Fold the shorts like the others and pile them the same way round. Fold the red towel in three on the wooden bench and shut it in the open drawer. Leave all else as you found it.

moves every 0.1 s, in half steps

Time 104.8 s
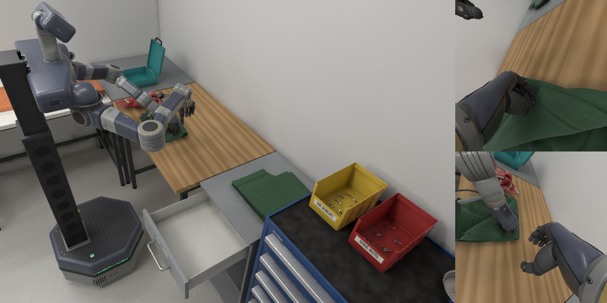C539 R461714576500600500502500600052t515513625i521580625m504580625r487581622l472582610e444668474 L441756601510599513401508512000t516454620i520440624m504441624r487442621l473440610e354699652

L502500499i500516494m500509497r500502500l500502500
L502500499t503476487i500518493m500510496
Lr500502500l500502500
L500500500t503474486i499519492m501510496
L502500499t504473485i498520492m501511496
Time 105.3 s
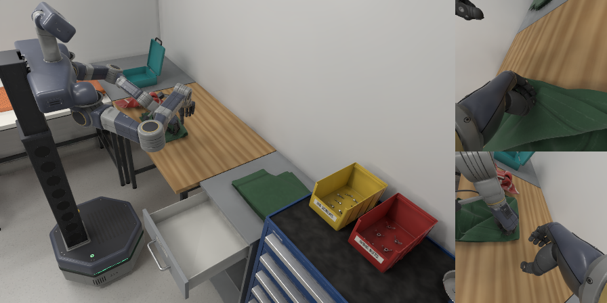C539 R461714576500600500502500600052t515513625i521580625m504580625r487581622l472582610e444668474 L442756601510599513401509512000t517454620i521440625m504441625r487445621l473443610e354699652

L502500499t504473484i499521491m501511495r500501500l500501500
Lt504472484i500522491m501512495r500502500l500501500
Ll500502500
hold
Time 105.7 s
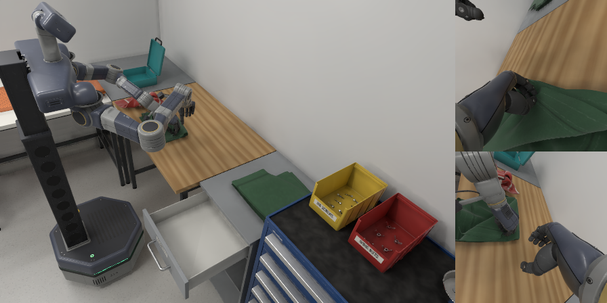C539 R461714576500600500502500600052t515513625i521580625m504580625r487581622l472582610e444668474 L442756601510599513401509512000t518454621i524439625m505442625r487447621l473445610e354699652

L497500500t502471483i496523490m500512494
L494496499r500501500
L490490501m500513494
L486482502
L481476503i498524490l500501500
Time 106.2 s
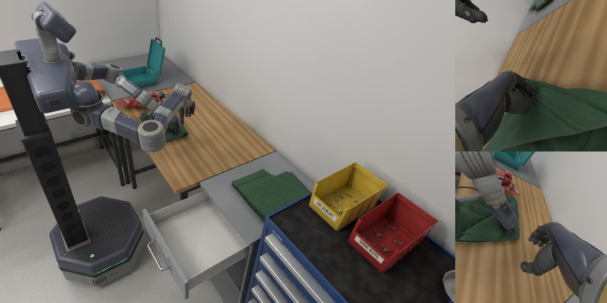C539 R461714576500600500502500600052t515513625i521580625m504580625r487581622l472582610e444668474 L441754601510599513401509512000t517453621i522439626m504442625r487447621l473445610e353699653

L478470502
L477468501e493480514
L476468502
L476468502i504524490
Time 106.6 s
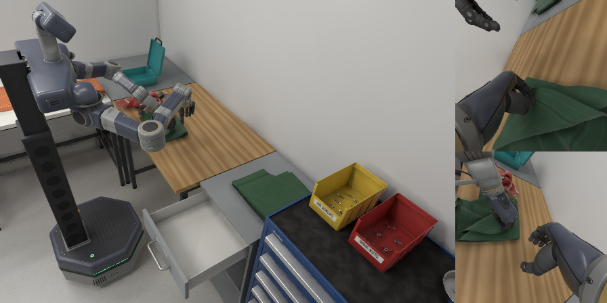C539 R461714576500600500502500600052t515513625i521580625m504580625r487581622l472582610e444668474 L436747601510599513401509512000t515453621i516439625m504443625r487447621l472446610e351695656

L478470502
L482474500r500501500
L487484500t504471482
hold
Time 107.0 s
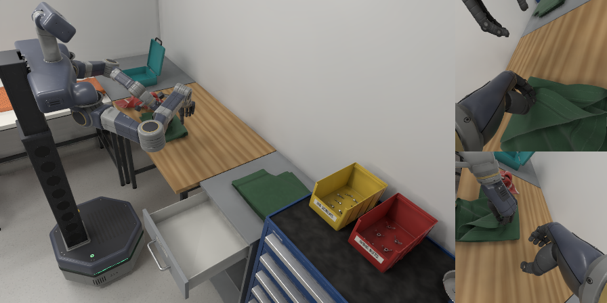C539 R461714576500600500502500600052t515513625i521580625m504580625r487581622l472582610e444668474 L433742602510599513401509512000t517453621i520439626m504443625r487448621l472446610e349693657

hold
Li500525489
hold
hold
L497498500
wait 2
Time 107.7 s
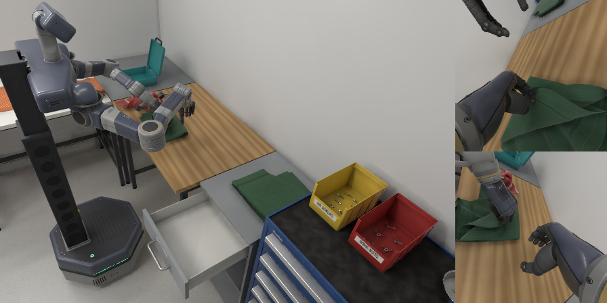C539 R461714576500600500502500600052t515513625i521580625m504580625r487581622l472582610e444668474 L433742602510599513401509512000t516453621i517439626m504443625r487448621l472446610e349693657

L497498500
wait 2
L490492501500500497500
L483486501499500496500
L480484501496502495500
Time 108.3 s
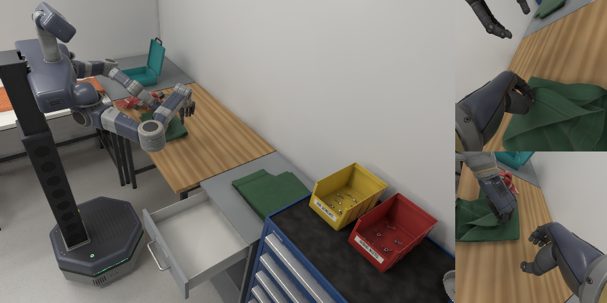C539 R461714576500600500502500600052t515513625i521580625m504580625r487581622l472582610e444668474 L431740602512599512401511512000t516453621i517439626m504443625r487448621l472446610e347693658

L477482501496502495500
L474480501498500494500
L473480502498500494500
L471480503496502493500e466496513
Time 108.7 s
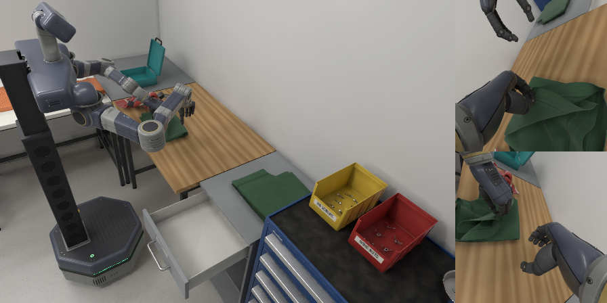C539 R461714576500600500502500600052t515513625i521580625m504580625r487581622l472582610e444668474 L426736602517598509402515513000t516453621i517439626m504443625r487448621l472446610e341694660

L470480502496502493500
L469482503496502493500
L467484501496502493500
L467488501495500491500m501512494
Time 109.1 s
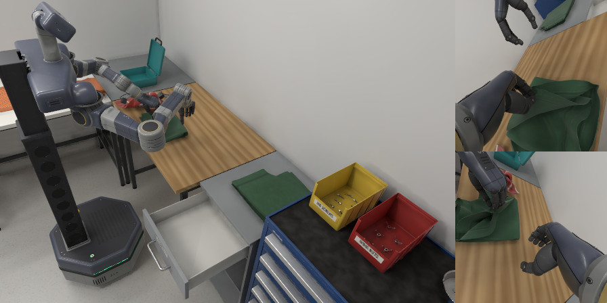C539 R461714576500600500502500600052t515513625i521580625m504580625r487581622l472582610e444668474 L420732602523597506403522513000t516452620i517439626m504444625r487448621l472446610e332694663

L464492501495500491500
L466498503495502491500t504472483
L464502504496502493500
L463506502496502493500m500511495
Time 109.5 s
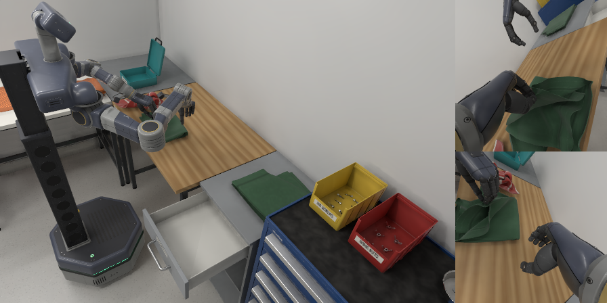C539 R461714576500600500502500600052t515513625i521580625m504580625r487581622l472582610e444668474 L413732603528596503405528513000t518452621i517440625m505445624r487448621l472446610e320698663

L464512501495502491500l500501500e437514493
L467518501495502491500i503524490e433516488
L466522503495502491500r500501500e429518481
L466526503496502493500t501473483i502525490l500501500e430518478
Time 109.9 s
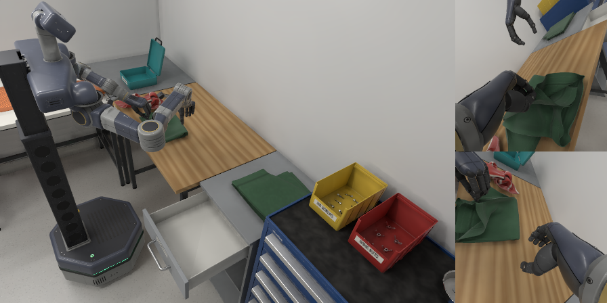C539 R461714576500600500502500600052t515513625i521580625m504580625r487581622l472582610e444668474 L406736603536593499407535513000t519445618i521441626m504455620r487449621l472447610e305702660

L467528501496500493500t501478486r500501500e433516475
L469532500496500493500i498524489r500501500e436514473
L470534502496502493500i499526489m500501500l500501500
L471534503496502493500r500499500l500499500
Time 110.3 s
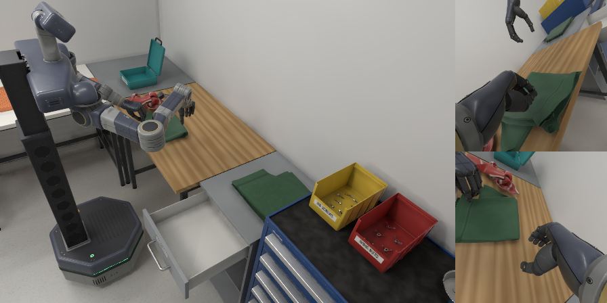C539 R461714576500600500502500600052t515513625i521580625m504580625r487581622l472582610e444668474 L399743604541591497410541513000t517444618i523440626m504456620r487450621l472448610e291705654

L473532502496500493500r500499500l500499500
L474530501496500493500t503479486
L477528501496502495500t502484491i498522491m500499501
L480526501497502497500t501492495i499517494m500497502
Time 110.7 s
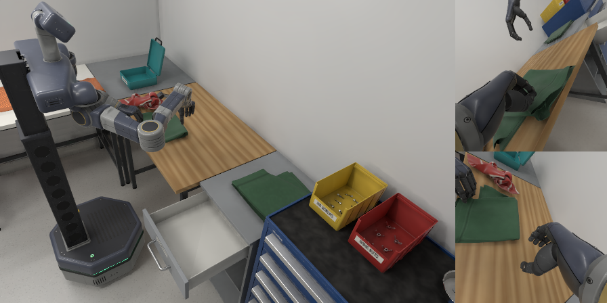C539 R461714576500600500502500600052t515513625i521580625m504580625r487581622l472582610e444668474 L395750604545589494412546513000t517445619i521440626m504455621r487449621l472447610e279707645

L483524501497502497500t499500498i499513496m500496502
L489514499t499507502i499509498m500494503r500502500l500502500
L494504499500500500500t500493496i498515494m500498501
Lt502478487i498522490m500503499
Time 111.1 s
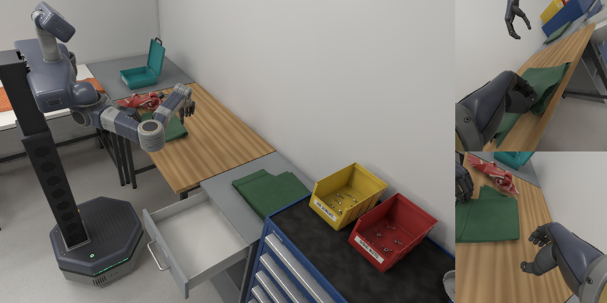C539 R461714576500600500502500600052t515513625i521580625m504580625r487581622l472582610e444668475 L393752604546588493413547513000t517449619i521443626m504452622r487451621l472449610e275708642

Lt503473483i498524488m500505497
L499498498t504475485
Lt503484492i499519492m500501499r500498500l500498500
L496498498t501504501i499508497m500494502r500494501l500495500
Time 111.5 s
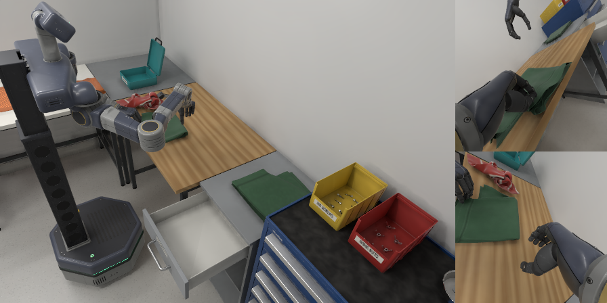C539 R461714576500600500502500600052t515513625i521580625m504580625r487581622l472582610e444668475 L393752604546588493413547513000t516446619i522443626m504453622r487451621l472448610e276708642

L494498499t499519505i499498499m499489503r500492500l500491500
L493498501t499518505i499500499r500493500l499493500
L493498501t499519505i500495500m500489502r500491500l500494500
L493498501t500509502i500496500m501494501r500494500l501495500
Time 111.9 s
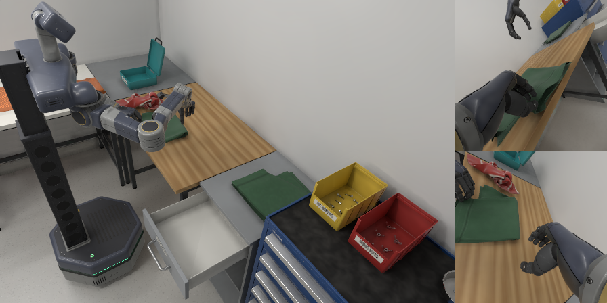C539 R461714576500600500502500600052t515513625i521580625m504580625r487581622l472582610e444668474 L392752604546588493412547513010t515465624i521440625m503441625r487440622l472439610e274707642

L493498501t500509501i500493500m501492501r500492500l500492500
L493496501t500504500i500497500m500497500r500497500l500495500
L492490499499498506500t500506500i500494500m500494500r500495500l500494500
L490484501502494512500t500503500i500498500m500497500r500498500l501497500
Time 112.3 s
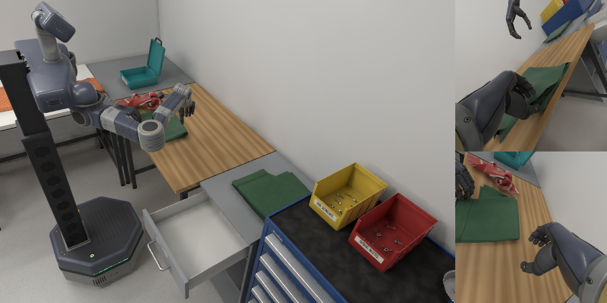C539 R461714576500600500502500600052t515513625i521580625m504580625r487581622l472582610e444668475 L390751605544590494411544512023t515472624i521434625m504434625r487434621l472432610e274705643

L490474501503494516500t500505500i500495500m500494500r500495500l500495500
L487466500503494516500i500497500m500497500
L488466502502494514500t500505500i500495500m500495500r500495500l500495500
L491466505502492514500m500497500
